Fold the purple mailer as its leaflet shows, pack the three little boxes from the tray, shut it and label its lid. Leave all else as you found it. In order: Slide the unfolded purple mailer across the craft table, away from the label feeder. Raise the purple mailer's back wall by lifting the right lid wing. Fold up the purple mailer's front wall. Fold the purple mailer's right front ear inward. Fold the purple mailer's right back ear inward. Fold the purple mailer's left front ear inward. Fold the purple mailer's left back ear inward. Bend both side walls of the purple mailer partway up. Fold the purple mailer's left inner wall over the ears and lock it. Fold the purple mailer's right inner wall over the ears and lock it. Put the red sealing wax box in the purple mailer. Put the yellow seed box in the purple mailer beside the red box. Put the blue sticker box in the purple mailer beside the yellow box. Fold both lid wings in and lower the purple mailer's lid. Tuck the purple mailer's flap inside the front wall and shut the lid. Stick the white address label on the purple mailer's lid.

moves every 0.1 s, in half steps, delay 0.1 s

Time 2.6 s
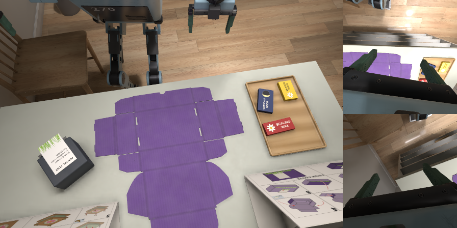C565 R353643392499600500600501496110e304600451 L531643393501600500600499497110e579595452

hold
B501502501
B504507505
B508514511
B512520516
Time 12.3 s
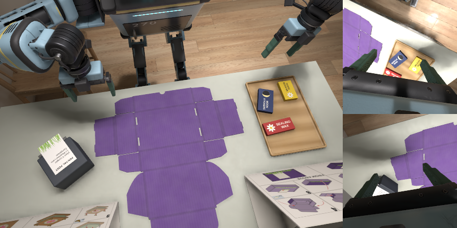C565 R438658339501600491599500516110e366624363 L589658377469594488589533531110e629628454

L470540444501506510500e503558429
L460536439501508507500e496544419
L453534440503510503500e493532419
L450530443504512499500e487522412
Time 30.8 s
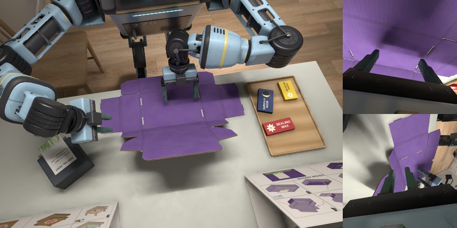C565 R452661318538589525488478597026e379636353 L509687352505594465599500514100e582637369

R488522584463498501500 L534492463530500505500
R490514563473498500500 L524494475522500504500
R497506530 L510498491
R501502504500498500500
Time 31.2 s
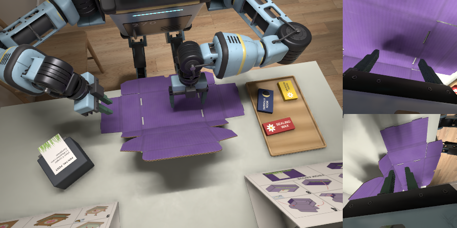C565 R449665333538593505487500599026e365638364 L515686346502598483599501514100e588637373

R501502499
hold
L500500500
hold
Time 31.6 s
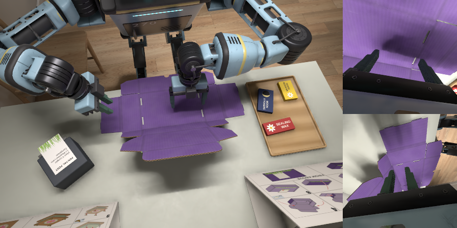C565 R450665333538593505487500599026e364638364 L515686346502598483599500514100e589637373

R499498501
hold
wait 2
R501502501
Re497492503 L500502500
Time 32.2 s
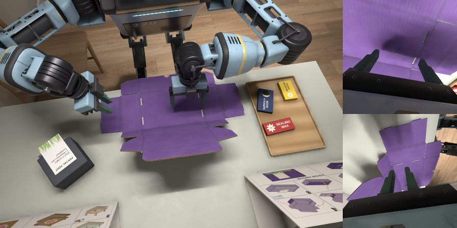C565 R449665333538593505487500599026e364638364 L515686346502598483599500514100e588637373

R500502500
Re498490504 Le500490503
hold
Re498486504 Le500488503
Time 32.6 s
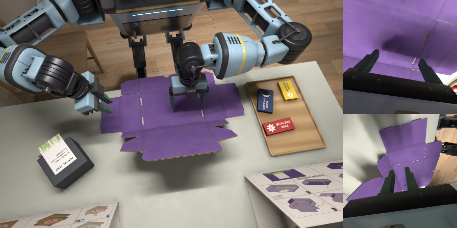C565 R450665333537593506487500599026e364637364 L515686346502598483599500514100e588636373

R500504500e497484506 Le501488504
Re498480507 L500500500e500484506
Re498482507 Le500484506
Re498478507 Le500484506
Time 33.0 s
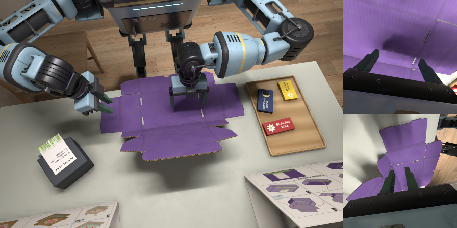C565 R450665333537593505486500599026e363633366 L515686346502598482599500514100e588633374

Re498476507 Le498482507
R500502500e500474508 Le498480507
Re500474508 Le497478508
Re500470508 Le497476508
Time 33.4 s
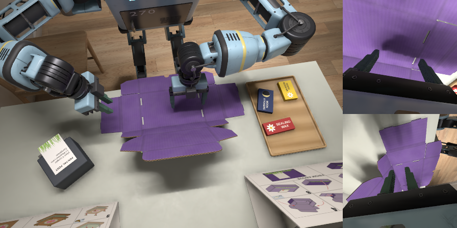C565 R450665333537593505486500599026e363628367 L515686346502598482599500514100e588629375

Re500470508 Le495474510
Re501470510 Le495474510
R501502501e502468509 L499502501e494474511
Re502466509 Le491472511
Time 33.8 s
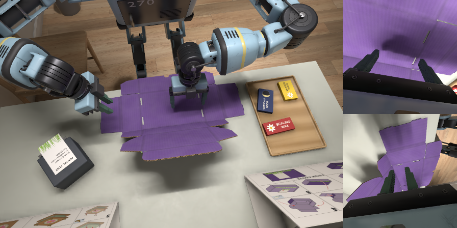C565 R449665333537593505487500599026e363622369 L515686346502598482599500514100e587624377

Re504466510 L500502500501500501500e491470511
Re504468510 Le491472514
Re507468510 L500500500e488472514
Re507466510 L499500501e487470515
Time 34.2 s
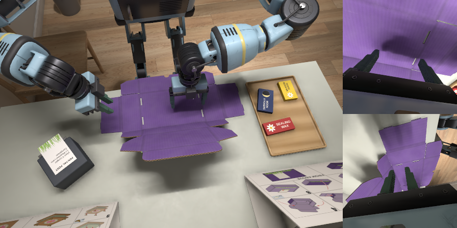C565 R450666333537593505486500599026e364615371 L515687346502599483599500514100e585617380

Re508466512 Le485468516
R501500501e511464512 Le484468518
Re512464513 L500500500e482468519
R500500500e511470512 Le482472519
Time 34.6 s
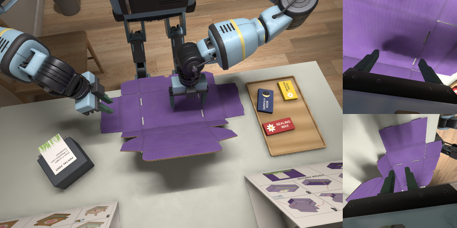C565 R450665333537593505486500599026e366607373 L515687346502599483599500514100e582611383

Re509478510 L500498500e485478516
R499500501e508484509 Le488484514
R500496500e507484507 Le490484512
Re507486507 L500496500
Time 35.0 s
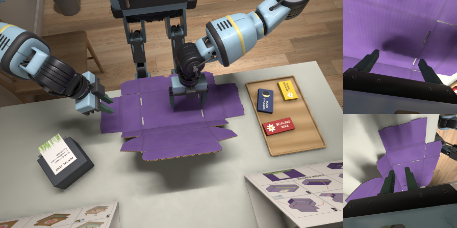C565 R450666333537593505486500599026e368602375 L515687346502599483599500513100e579606386

R501496499
hold
R500498500
L500494497497500500500
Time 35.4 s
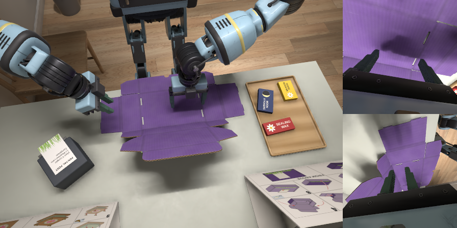C565 R450666333537593506486499599026e370600376 L515687346502599484599500513100e577604388

L500494497
hold
hold
R511518536484502501474 L497518497
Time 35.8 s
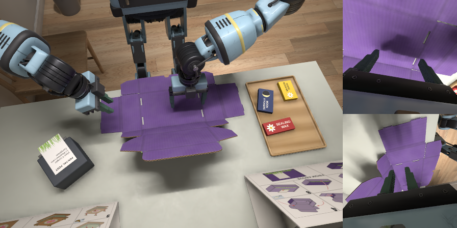C565 R450665333537593505486500599026e369600376 L515686346502598483599500513100e577604388

R524538573470502500500 L497538497
R529546593466500499500 L497532500
R530538592466500499500 L500514500
R529536593468502497500 L501506499
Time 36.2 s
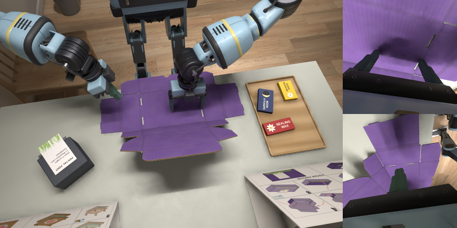C565 R454673348537592487487519597000e365603381 L514692346502598483599500513100e576607388

R530534592469502496500 L500508500
R539532589472500496500 L500508500
R550532584475500496500 L500506500
R561534577478500496500 L500508500
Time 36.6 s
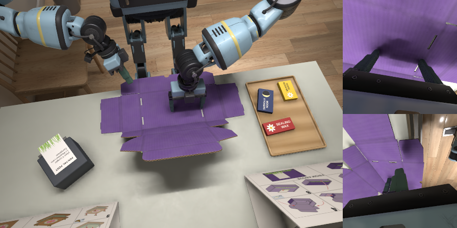C565 R462681368539586468488539591000e365615386 L514694346502598483599500513100e575608388

R568536573483500496500e567584511 L500510500
R571536571485502498500e577582513 L500514500500500500500
R567532566485502498500 L500516500
R542520543
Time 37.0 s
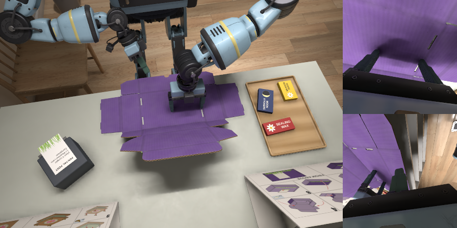C565 R477688385540581457489551585000e378633389 L514694346504598483599499514100e574608388

hold
R502500496
hold
R499502496 L500516500
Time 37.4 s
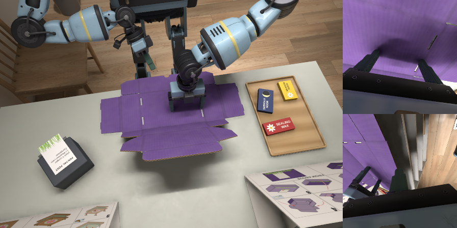C565 R480690389540580455489553584000e385639391 L514694346504598483599499514100e574608388

R500518494494498500500 L500520500
R500536492487498498500 L500524500
R502544490485500498500
R501542486485500498500
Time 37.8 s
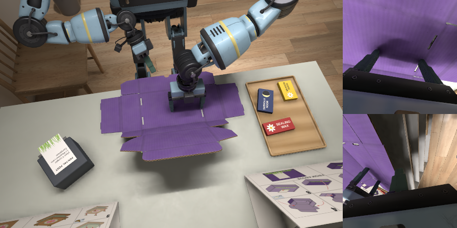C565 R480696388541577451489558581000e385641393 L514694346504598483599499514100e574608388

R504528469480500496500
R506512456478500496500e504504499
R504488469485500498500
R500470489
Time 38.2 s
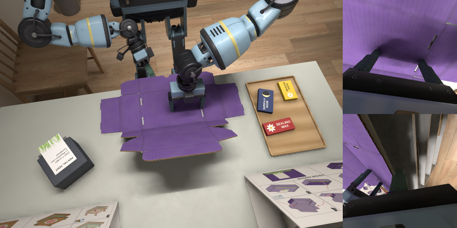C565 R481701382543568441490569572000e386643395 L514694346504598483599499514100e574608388

R500460494
R502456490
R502454485
R504454478
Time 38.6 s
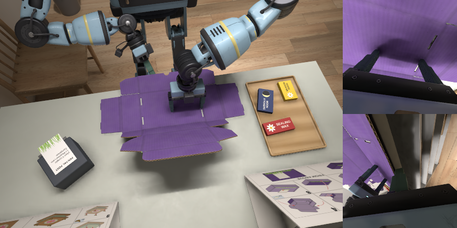C565 R481693381542568440490569571000e385642394 L514694346504598483599499514100e574608388

R505456470e498476474
R506460465503500500500e500472470
R506468459518500502500e497462462
R507472455534498504500e498450453
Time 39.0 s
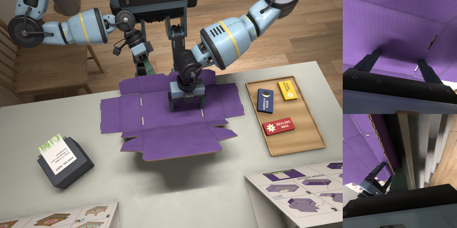C565 R482685375542570442490567573000e385637389 L514694346504598483599499514100e574608388

R508480449537498504500e500448453
R509490448530500503500
R508502449515500502500
R508510452506500500500
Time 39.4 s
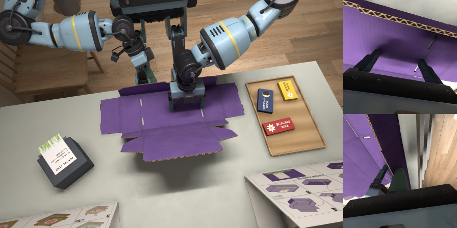C565 R483681365540583460488548587000e385628380 L514694346504598483599499514100e574608388

R507518458
R506520465
R504518475
R502514485
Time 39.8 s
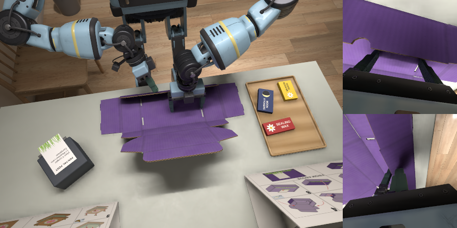C565 R484684358540583461488547588000e386626378 L514694346504598483599499514100e574608388

R500500500
R498488515
R494484532
R490488542
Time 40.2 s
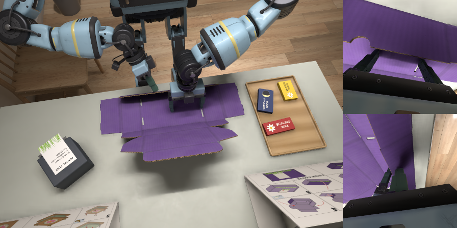C565 R484682360540583461488547587000e386626378 L514694346504598483599499514100e574608388

R470498544503500500500
R448506538507498499500e448486523
R438510533509498498500e434476528
R435508530510498496500e432474533
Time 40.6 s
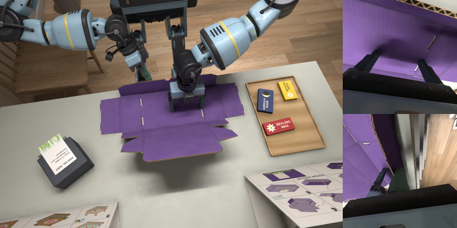C565 R476681369541583464488545589000e380626382 L514694346504598483599499514100e574608388

R434510523512498495500
R433514513512496495500
R433514502512496495500
R436512496512496492500
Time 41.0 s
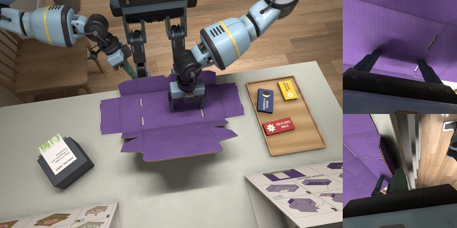C565 R462684374545584471487538591000e365619390 L514694346504598483599499514100e574608388

R459508494
hold
R500502497501500501500
hold
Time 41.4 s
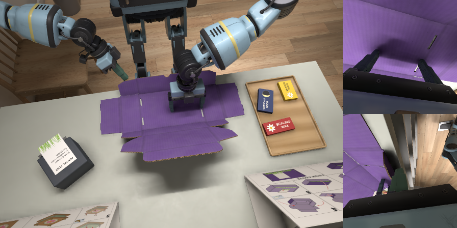C565 R455685373548584475487535593000e357613395 L514694346504598483599499514100e574608388

hold
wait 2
R502502496
hold
R502502496
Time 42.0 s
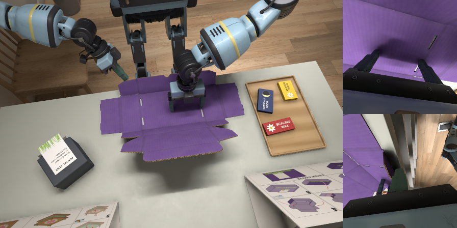C565 R455685373548584475487535593000e357613395 L514694346504598483599499514100e574608388

hold
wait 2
R500506459509496492500 L501526501
R500508421515492484500
R509504413516494485500
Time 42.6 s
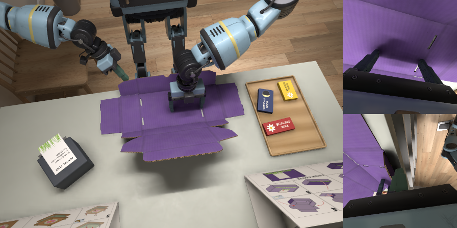C565 R455686371550584478487533594000e357612394 L514694346504598482599499514100e574609388

R522500433519496491500
R534500455520498498500e543484447
R542500469520500501500
R549500485515500502500
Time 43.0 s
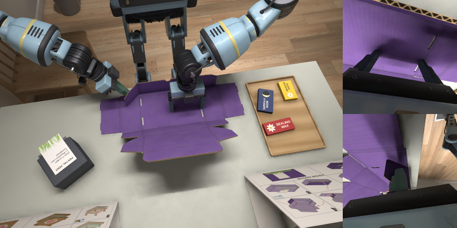C565 R459686356557582490486521597000e363607384 L514694346504598483599499514100e574609388

R548500496508500500500
R545502507
R540502517
R533500521
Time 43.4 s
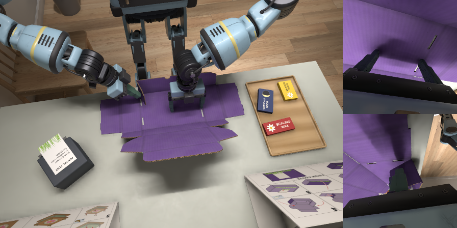C565 R469686355556583496485514598000e372609378 L514694346504598483599499514100e574609388

R526500519
R518502516
R508502509
R489502488
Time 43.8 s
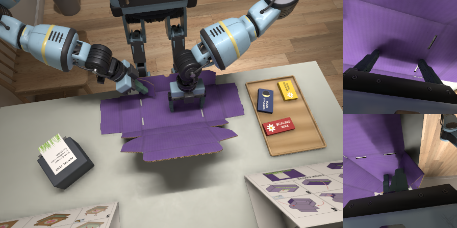C565 R475685359556583496485514598000e375611377 L514694346504598483599499514100e574609388

R470500462503502500500
R450488429511508500500e478482509
R437474403520512498500e478482509
R429466388524516494500
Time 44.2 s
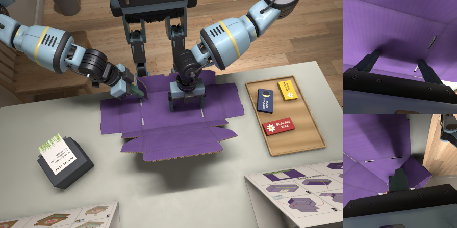C565 R469684352556583497488511599000e372609378 L514694346504598483599499514100e574609388

R431466387524518494500
R447468380519518496500
R467476376511518498500
R489492382
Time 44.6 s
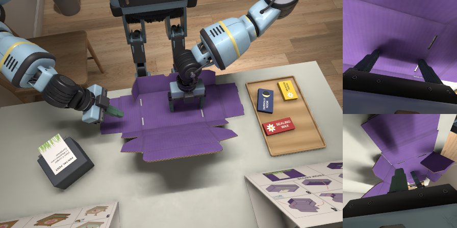C565 R455677328559581503501495600000e371607377 L514694346504598483599499514100e574608388

R504506395e578510458
R522524415500502500500e591516460
R543548441e597528470
R558558477e577532483
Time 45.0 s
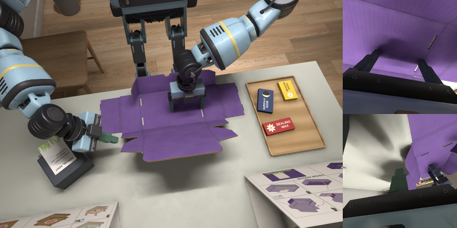C565 R454677306560580502506493600000e387610369 L514694346504598483599499514100e574608388

R556546516e531522498
R534526542e481508509
R499508555e441496519
R478506564499506499500e418494529
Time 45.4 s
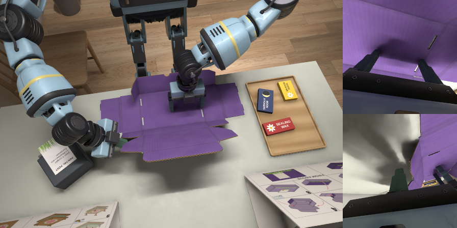C565 R465685307560580502506493600000e395614368 L514694346504598483599499514100e574608388

R480506570495518494500e408490539
R492506570493528495500
R503508557496530498500
R513508537497530500500
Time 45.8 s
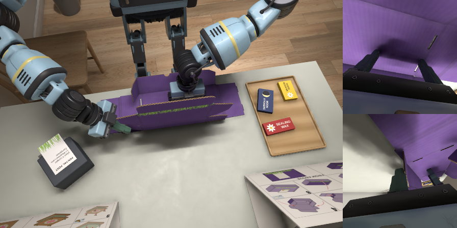C565 R461685321561579491518497598000e377611375 L514694346504598483599499514100e574608388

R522504526497530500500e487496507
R530502524499530501500e497520511
R535498517500534503500e504540516
R538496509500538503500e516550515
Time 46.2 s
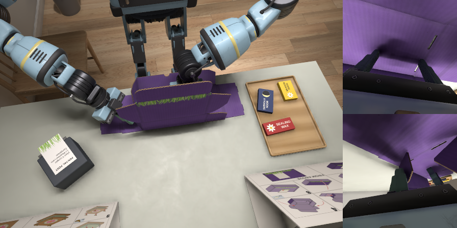C565 R464686329557578476539499592000e373610377 L514694346504598483599499514100e574608388

R542498502503544506500e534552504
R544502498504540507500
R544508495504524504500
R537510490503508503500
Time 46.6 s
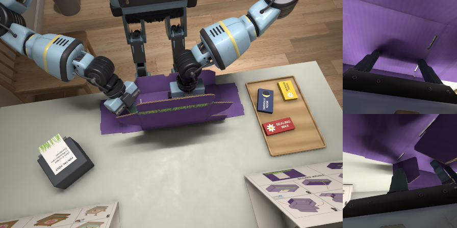C565 R473685331545581463564500577000e379620379 L514694346504598483599499514100e574608388

R529510487
R519508488
R512506489
R507502502504488504500
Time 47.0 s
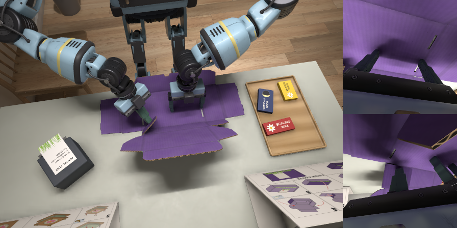C565 R479687329543582462567500575000e386623376 L514694346504598483599499514100e574608388

R509498524508466514500
R510496540511448520500
R511496547513440523500
R510498543510440526500
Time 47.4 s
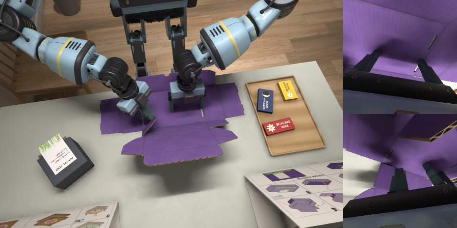C565 R481686333542587475549501587000e388618373 L514694346504598483599499514100e574608388

R511502539509440527500
R513506534506442530500
R512508530503442530500
R509508522502452523500e552482479
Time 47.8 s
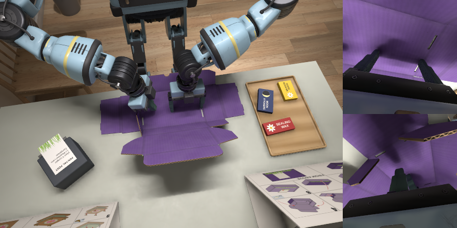C565 R483686342530595497507501600000e397612367 L514694346504598483599499514100e574608388

R504506510501476513500
R500502500501494504500
hold
hold
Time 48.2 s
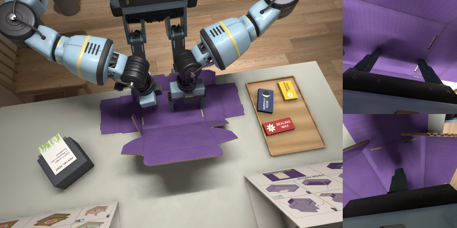C565 R484687346519598503485500599000e403610364 L514694346504598483599499514100e574608388

R502504496500500500540 L500504500501502501460
R502508496500500500540 L503480500500506500460
R500510497500500500540 L515448513494528503460e544458509
R500512500500500500540 L527424529490554507460e577438521
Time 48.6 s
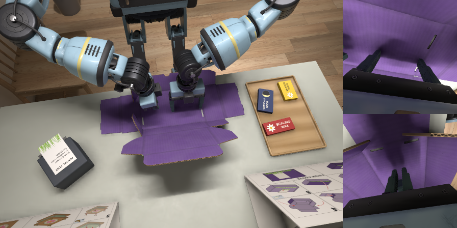C565 R484688345519598503485499599019e404610364 L514693346504599483599498513086e575608388

R500516503500500500540 L541426541490568507460e591438536
R500520506500500500540 L548440543490572504460e589448546
R500516500500500500528 L558450542486572499460e584450556
R499518501 L566464545483570494472e581458564
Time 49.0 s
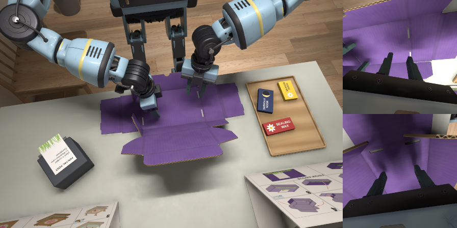C565 R484690345519598503485500599077e404611364 L522677353491597476595501468028e592595395

R499516501 L572474548482568492500e578464572
R500514503 L571482554482568492500e573470579
R501514501 L560494567479568492500e569480586
R501512501 L543506582476566492500
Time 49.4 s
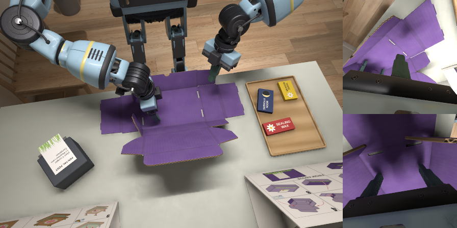C565 R484693345519598503485500599090e405613365 L537670363482594471566489426000e609587410

R500508500 L526518599473564492500
R500508500 L510530605472558496500e544538604
R499510501 L484552583479546506500e524552570
R500514503 L466566545487532512500
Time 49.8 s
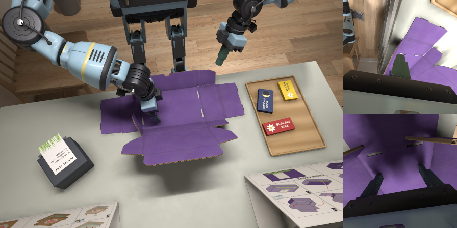C565 R484694345519598503485500599090e405613365 L543673383472589464525470408000e621589431

R499516501 L455554504495516510500
R499518501 L455532481
L471514480
hold
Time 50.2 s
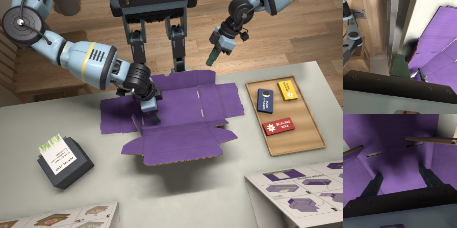C565 R484694345519598502485501599090e405614365 L535684387461585463513466407000e619599429

hold
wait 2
L500500497
L502500496
L500500494
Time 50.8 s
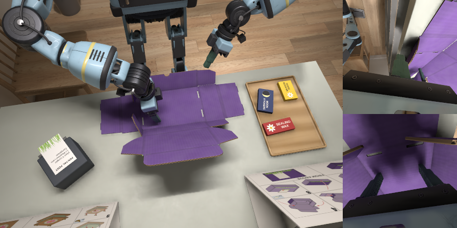C565 R484694345519598502485501599090e405614365 L533685386461585464513466407000e618600428

hold
hold
hold
hold
Le503516521
